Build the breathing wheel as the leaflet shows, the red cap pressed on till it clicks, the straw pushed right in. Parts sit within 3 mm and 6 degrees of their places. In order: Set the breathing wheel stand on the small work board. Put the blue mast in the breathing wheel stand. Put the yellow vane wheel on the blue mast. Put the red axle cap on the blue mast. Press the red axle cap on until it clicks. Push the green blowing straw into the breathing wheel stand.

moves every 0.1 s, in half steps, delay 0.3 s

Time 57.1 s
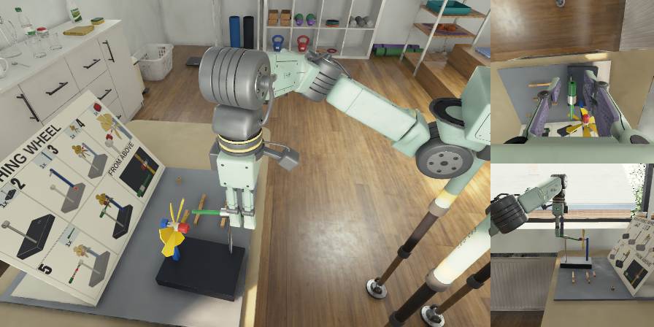C542 R499596327503600499479499402049e541567400

R525446492480500513500
R517464494485500508500
R508484498493500504500
R502494500
hold
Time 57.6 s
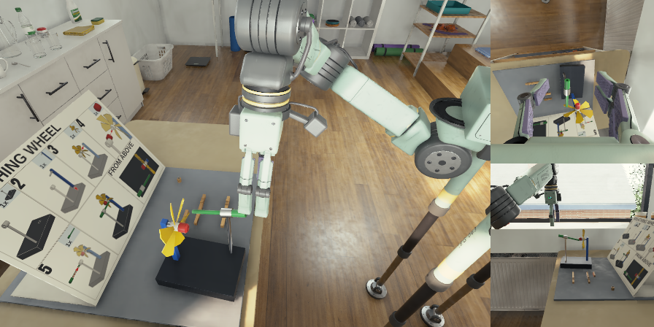C542 R505581325493598484479483404080e545563407

hold
hold
hold
hold
hold
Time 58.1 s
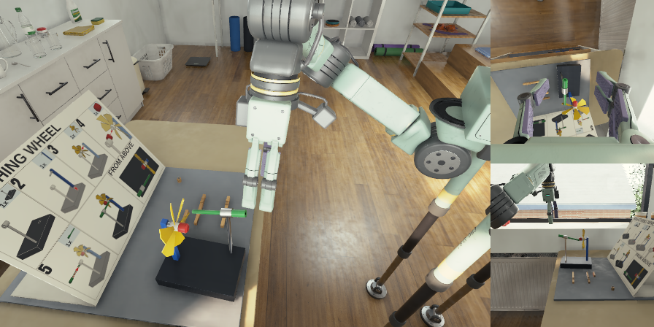C542 R506580325492598481479480404080e546563407

hold
hold
hold
hold
hold
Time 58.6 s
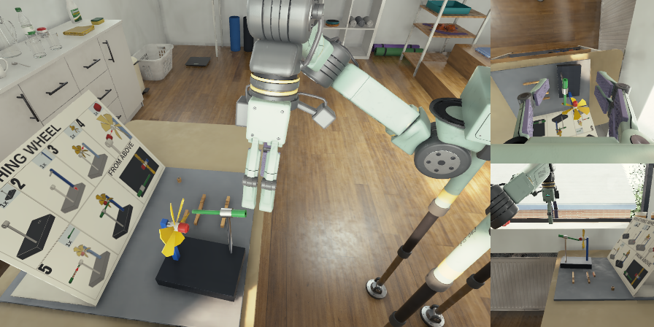C542 R506580325492598481479480404080e545563407

hold
hold
hold
hold
hold
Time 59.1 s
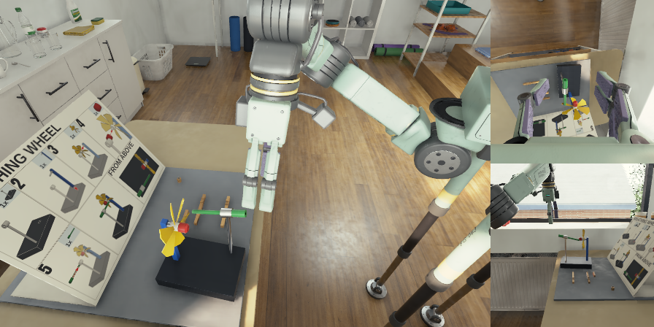C542 R506580325492598481479480404080e545563407

done
